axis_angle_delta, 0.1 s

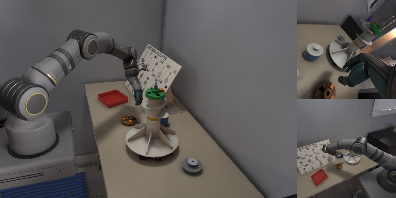R 470 252 130, 0 0 -100, 2 -100 0, 22, tips 13 22 104, 18 56 105, 4 57 105. Base. Camera 193 -678 657, 30 83 -47, 95 -31 5

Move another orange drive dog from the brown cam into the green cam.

position: -3.6 1.9 -5.0; rotation: -0.04 0.00 -1.00 0.9; gripper: 2.2; thumb: 0.0 0.0 0.0; index: 0.0 0.0 0.0; middle: 0.0 0.0 0.0
base: 0.0 0.0 0.0
